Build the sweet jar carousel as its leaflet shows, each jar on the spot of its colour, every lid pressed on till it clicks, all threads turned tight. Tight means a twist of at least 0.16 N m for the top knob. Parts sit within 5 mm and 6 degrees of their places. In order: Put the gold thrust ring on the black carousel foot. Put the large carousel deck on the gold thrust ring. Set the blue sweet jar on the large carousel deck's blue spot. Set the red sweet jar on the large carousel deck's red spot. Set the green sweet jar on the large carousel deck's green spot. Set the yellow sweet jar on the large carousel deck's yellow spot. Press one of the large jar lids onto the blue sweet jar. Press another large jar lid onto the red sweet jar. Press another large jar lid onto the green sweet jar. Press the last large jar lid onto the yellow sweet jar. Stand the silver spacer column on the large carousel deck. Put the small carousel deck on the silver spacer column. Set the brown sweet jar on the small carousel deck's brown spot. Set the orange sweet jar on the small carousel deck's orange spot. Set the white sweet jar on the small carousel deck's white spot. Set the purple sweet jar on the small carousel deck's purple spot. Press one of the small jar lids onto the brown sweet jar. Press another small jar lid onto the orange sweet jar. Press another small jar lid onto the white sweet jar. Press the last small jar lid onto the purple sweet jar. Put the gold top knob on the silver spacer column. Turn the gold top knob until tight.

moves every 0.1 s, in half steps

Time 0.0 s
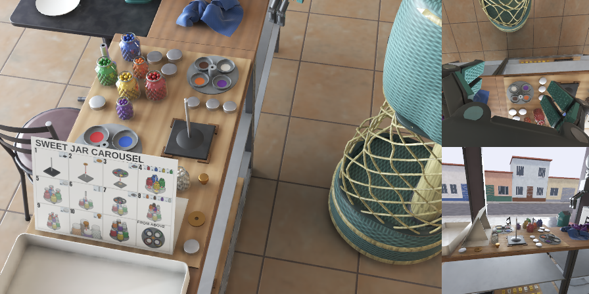C553 R548816622500600500447500415112e607756727

hold
R500496500
R500484500e500484500
R500466500e500466500
R501454498e500456500
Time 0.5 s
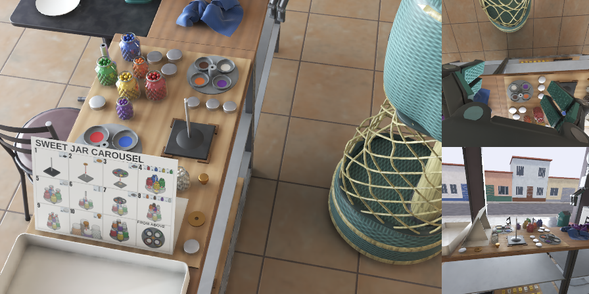C553 R548810622500600500447500415112e607752727

R501446498e503454499
R500450500e503456499
R500458500e500460500
R500464500e497462501
R500462500e500458500
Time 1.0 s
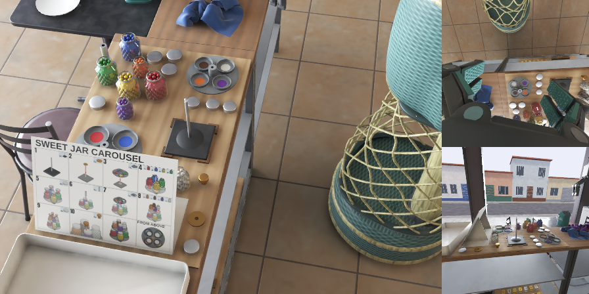C553 R548798622500600500447500415112e607741727

R500460500e500458500
R500460500e500460500
R500468500e497464501
R500484500e497476501
hold
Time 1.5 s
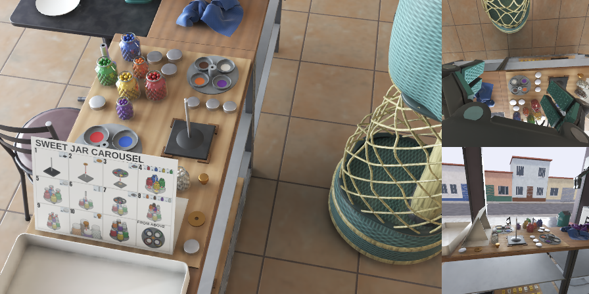C553 R548791622500600500447500415112e607731727

hold
hold
hold
R501498498
B500500503
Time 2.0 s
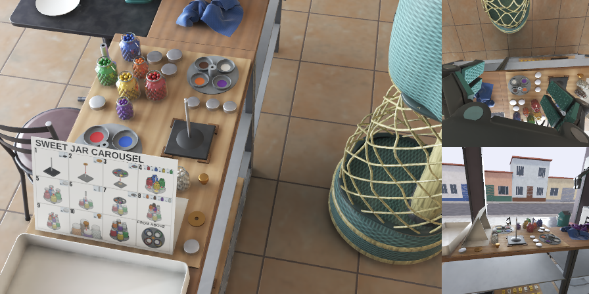C553 R548791622500600500447500415112e607731727

B500500510
B500500519
B500500529
R499500497 B500500538
B500500546
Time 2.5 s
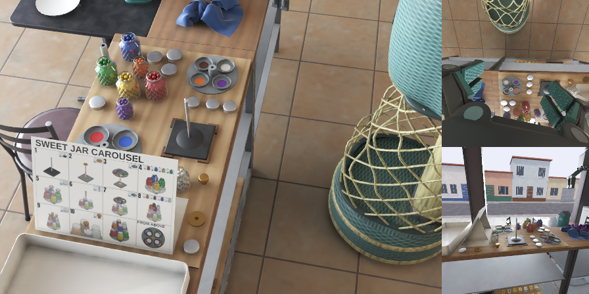C553 R548791608500600500456500410112e597731720

B500500553
R501500498 B500500560
R501500496 B500500566
B500500572
B500500576
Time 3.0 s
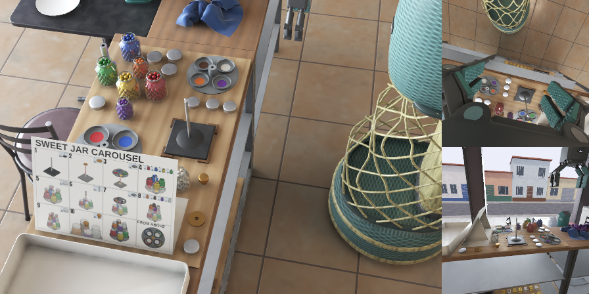C553 R552791575500600500479500402112e574731698

B500500579
B500500581
B500500582
B500500582
B500500581
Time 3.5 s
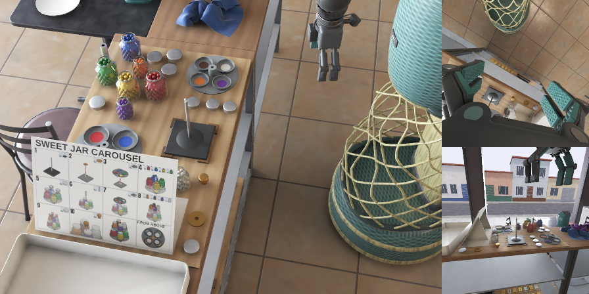C553 R568791538500600500509500400112e552731661

B500500579
B500500576
B500500572
B500500566
B500500560
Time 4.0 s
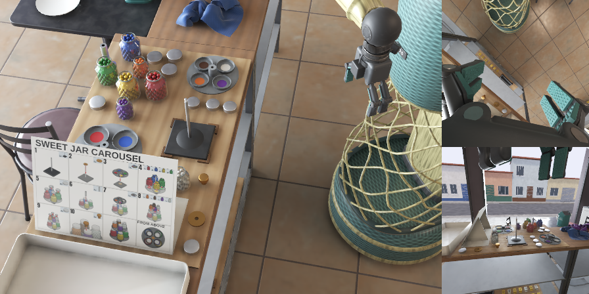C553 R591791510500600500536500407112e543731623

B500500553
B500500545
B500500537
R499498502 B500500528
B500500519
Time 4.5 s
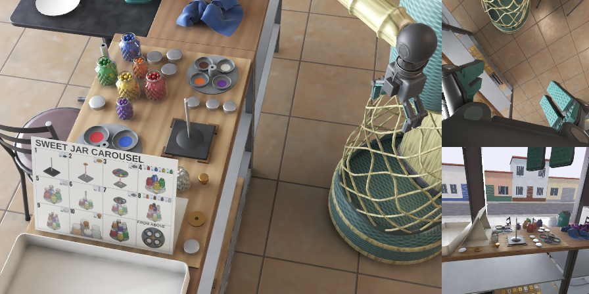C553 R606791498500600500549500413112e542731601

R497500501 B500500510
R497500501 B504500503
B514500500
B527500499
B540500499
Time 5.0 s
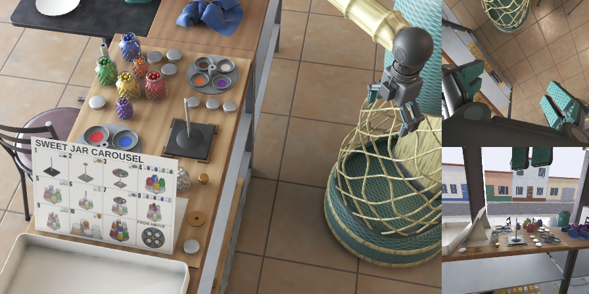C553 R600790493500600500550500413112e537731596

B550500499
B556500500
B558500500
R500500500 B557500500
B552500500
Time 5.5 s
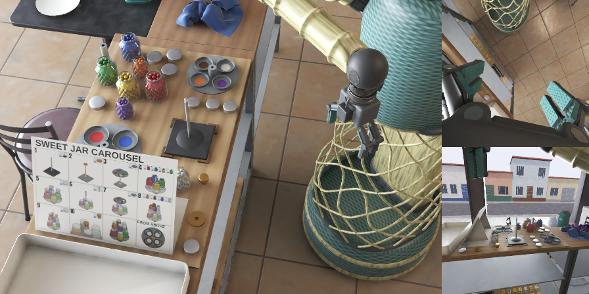C553 R573791478500600500550500413112e511731582

B544500500
B533500500
B519500500
hold
hold
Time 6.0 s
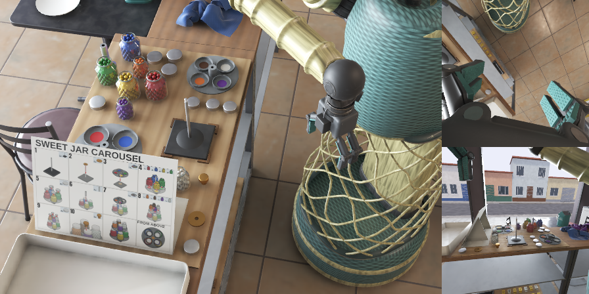C553 R563791473500600500550500413112e498731574

hold
hold
hold
hold
hold
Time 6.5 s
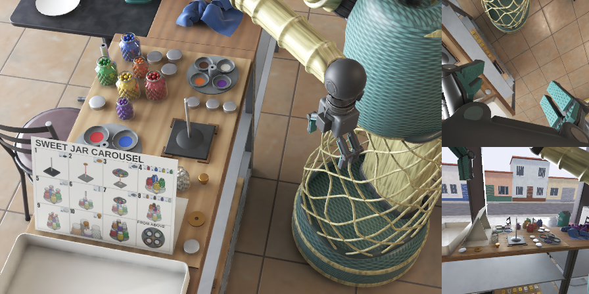C553 R563791473500600500550500413112e498731574

hold
hold
R485502499500510500500
R470506499500520500500
R453508499500528500500
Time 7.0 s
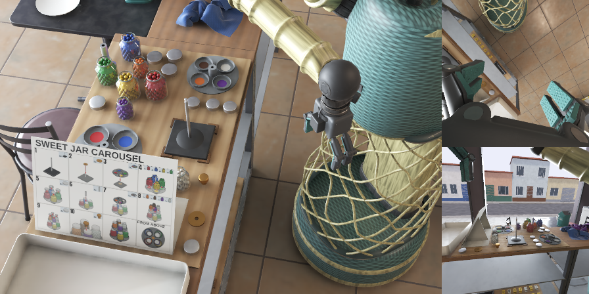C553 R559791473500600500541500409112e498731576

R445510498500534500496
R443512497500536500500
R443510497500536500496
R443510497500536500500
R443510497500536500500
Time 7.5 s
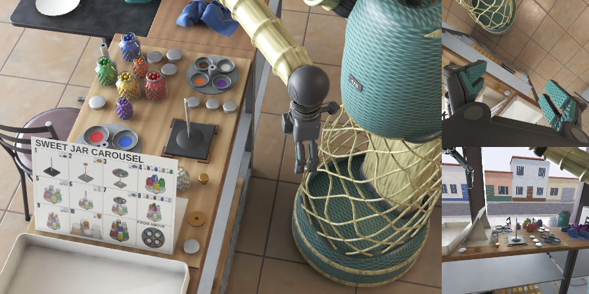C553 R543795472501600500508500400107e495731582

R443510497499536502500
R441510497499536502497
R443510497500536500500
R443512497500536500500
R441512497499536502500
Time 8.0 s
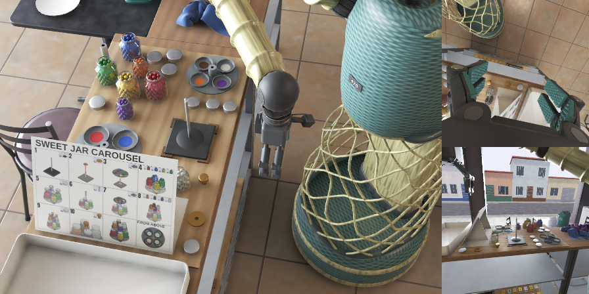C553 R527798471501600500474500404104e493731586

R441510497499536502497
R443510497500536500500
R443510497500536500500
R443512497500536500500
R444510496499536502497
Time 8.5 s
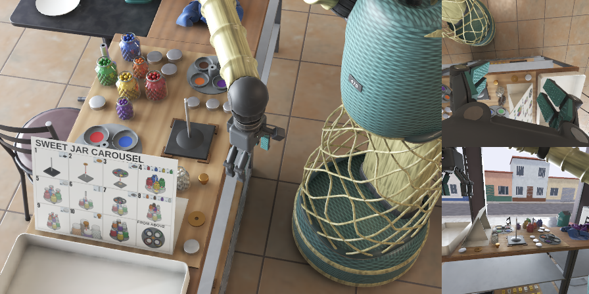C553 R512801470501600500443501418099e492732589

R443512497501536503500
R443510497500536500500
R443512497500536500500
R441510497499536502497
R443510497499536502500
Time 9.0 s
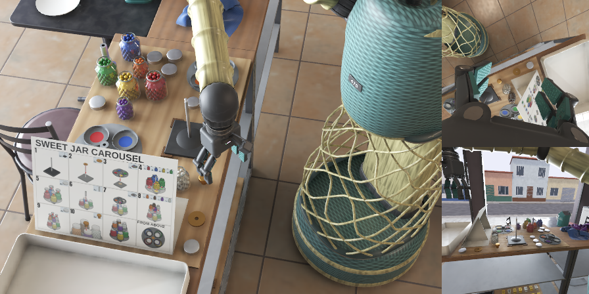C553 R496804470500600500418500442095e491733589

R443510497500536500500
R441512497500536500500
R443512497499536502496
R443510497499536502500
R444510496499536502500
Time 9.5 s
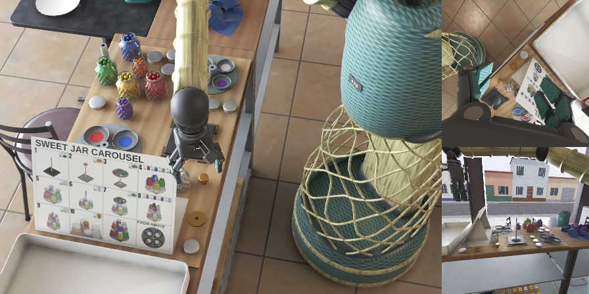C553 R480807469501600500404500473091e490735589

R443512497500536500500e502502488
R443512497500536500497
R443510497501538503500
R443510497501536503500
R443512497500536500500
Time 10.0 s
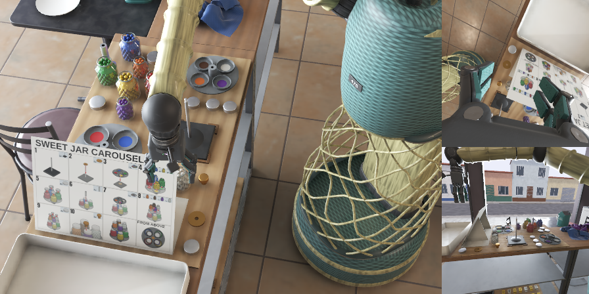C553 R464810468500600500400500508088e490736585

R441512497500536500497
R441512497499536502500
R444510496499536502500
R446510496499536502500
R443512497499536502497
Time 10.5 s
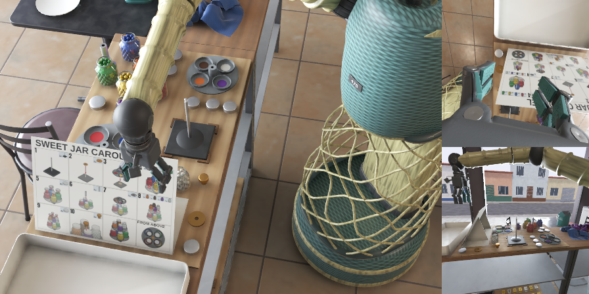C553 R449813467501600500409501541083e489741580

R442512499499536502500
R443510497500536500500
R450508496500532500500
R456510496501528503500
R466506500501522503500
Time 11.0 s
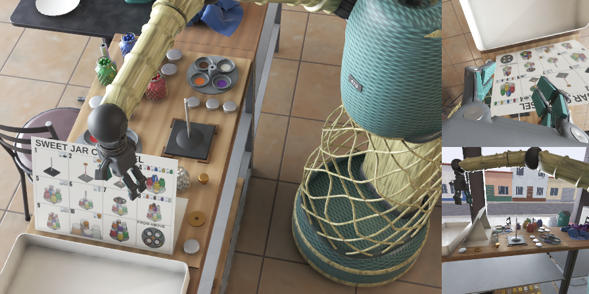C553 R435816467500600500425500566082e489747574

R478504500499514502500
R489502500
R496500499500502500500
R501498498500502500500
hold
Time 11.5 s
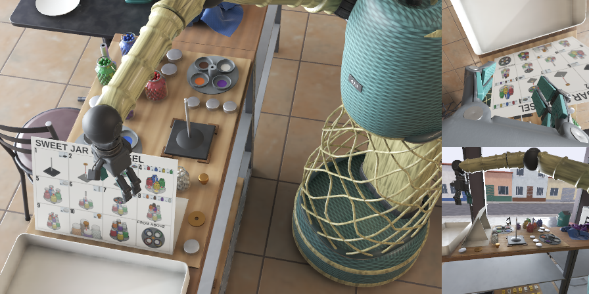C553 R433816466500600500429500570082e489749573

hold
hold
R500500500
R500500500
R502500501499500502497
R518504498496506505500
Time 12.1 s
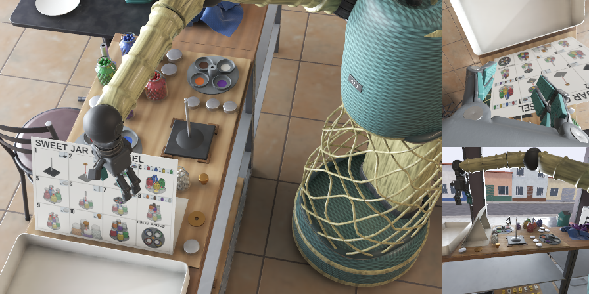C553 R433816467499600499429500571079e489748573

R536508497492512510500
R553510495485518516500
R564512495484524520500e521430545
R570512497483524521500
R570514497483524521496
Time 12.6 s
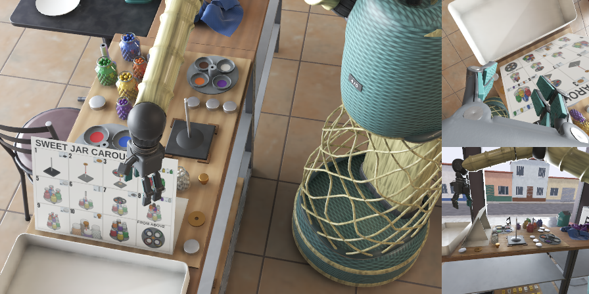C553 R448820465481597488444499583079e493733582

R568514500485524522500
R564514505487524523497
R565514510489524524500
R563514514489524524500
R561514519491524524500e605426455
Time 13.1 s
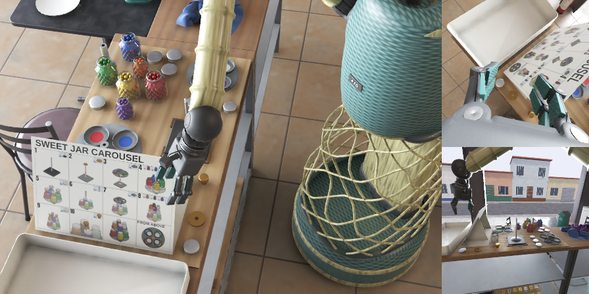C553 R465824468457589483464500593073e511714580

R556514526493526525497
R556514532493526525500
R553518535494524526500
R550534538496524526500e592482433
R543552538496524526500e541510443
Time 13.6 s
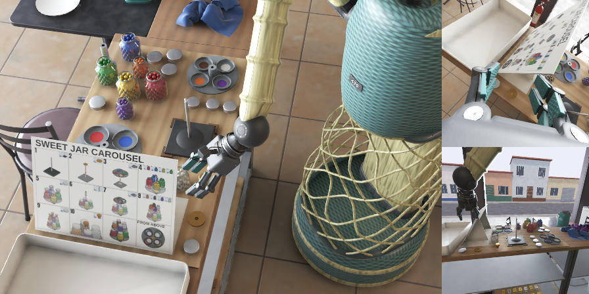C553 R480831478434574491486500599070e541700563

R526576533498522523500e479540455
R510594525501516515497e434566464
R496604516501508509500e429576462
R488606508499504504500e419582471
R485604505499502502500e425582471
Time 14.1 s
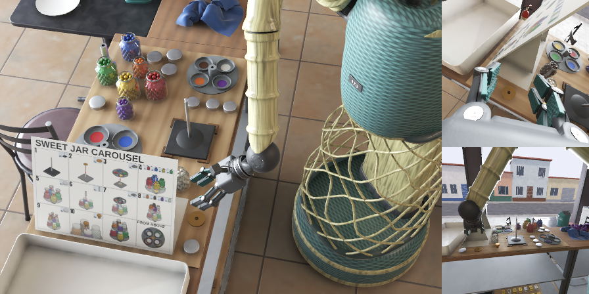C553 R480857482426567498497500600067e527716553

R481604505e444580468
R481596504e436582482
R484580502e436578495
R488558504
R493538502
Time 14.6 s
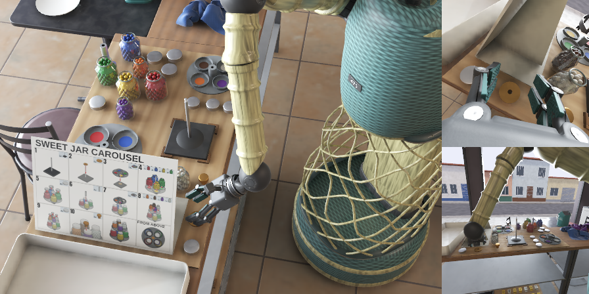C553 R476878484426567498497500600067e512736548

R498518499
R500508500
hold
hold
hold
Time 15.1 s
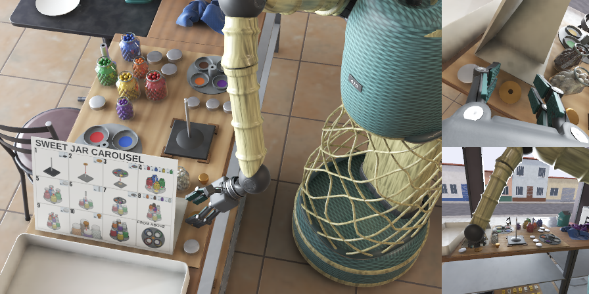C553 R476880483426567498497500600067e511739547

R497516501
R493532502
R494536500
R498526499
R502514501
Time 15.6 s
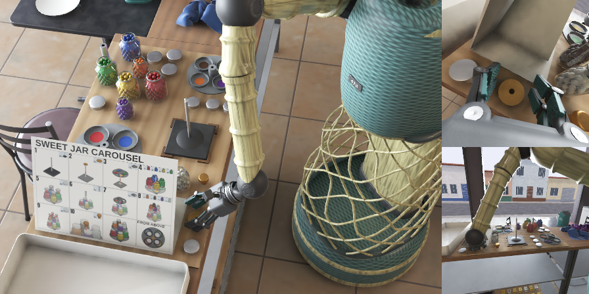C553 R475886484426567498497500600068e510744546

hold
hold
R504504501
R504498501498500499490
R504498501498500499490
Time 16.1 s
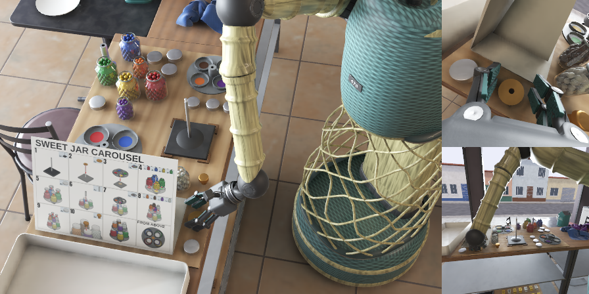C553 R475886484425566497496500600062e510743545

R503498499501500498470
hold
hold
hold
R499498502
R501478509
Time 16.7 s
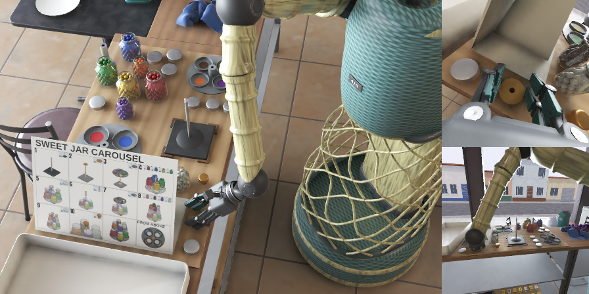C553 R475886484426567498496499600051e510743546

R501454520
R504440545e508440540
R505440570e507432554
R505442581e504434563
R505444583e504436568
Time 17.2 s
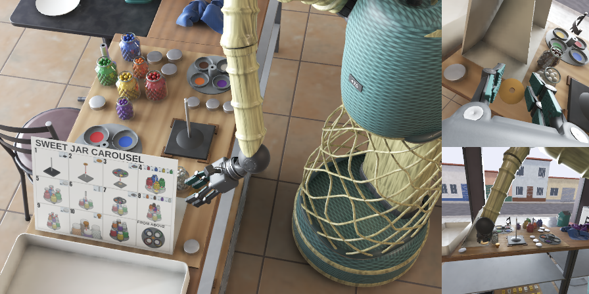C553 R476872497426567497496500600051e511728558

R505442583e508436569
R506442584e511438573
R506442584500500500500e514440576
R505444583
R505444583
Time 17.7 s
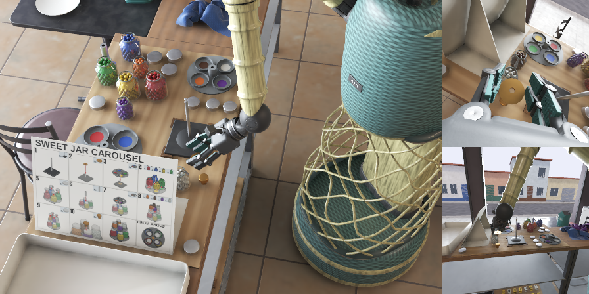C553 R477856520426567496495500600051e514711579

R505442583
R505442583
R505444583
R505444581e536450591
R505444581e542452591
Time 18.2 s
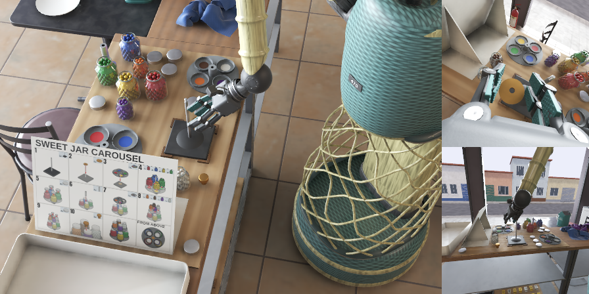C553 R479841542426567496495500600051e520698604

R506448573e541460589
R504456563e536470578
R502470546
R502480529
R501488513
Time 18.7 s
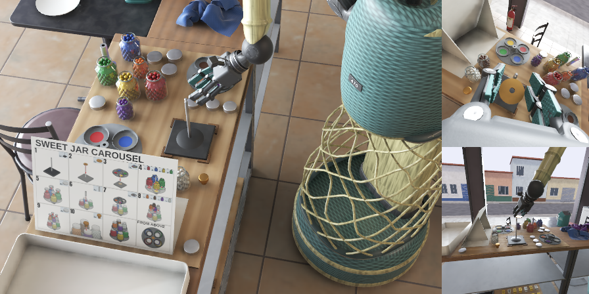C553 R480831557426567497496500600051e528690623

R500494506
hold
hold
hold
hold
hold
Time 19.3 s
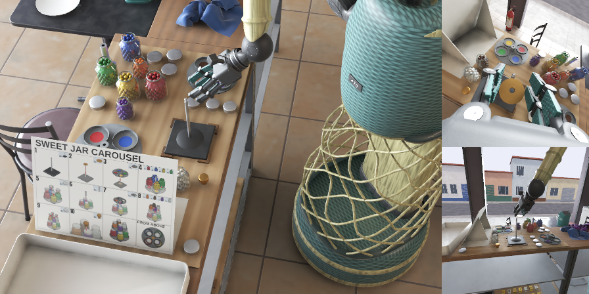C553 R480830558426567497496500600051e529690624

R485498499
R469498497
R459500495
R459500495
R467498498
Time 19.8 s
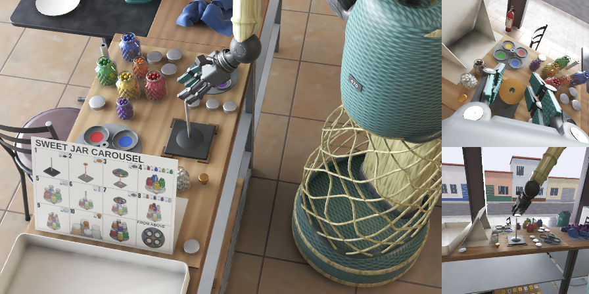C553 R471830557426567497496500600051e526692625

R477500500
R488508498
R497516497
R501518498
R502516501e490508488
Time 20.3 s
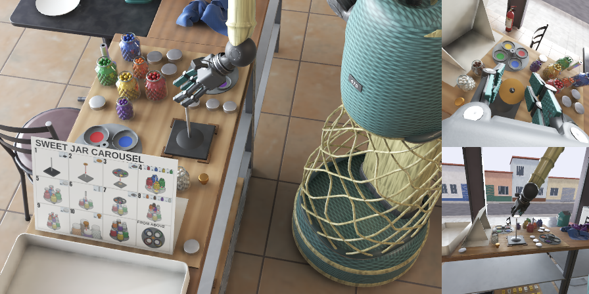C553 R469834557426567497496500600051e523694625

R502510501
hold
hold
hold
R500514500
R500532500
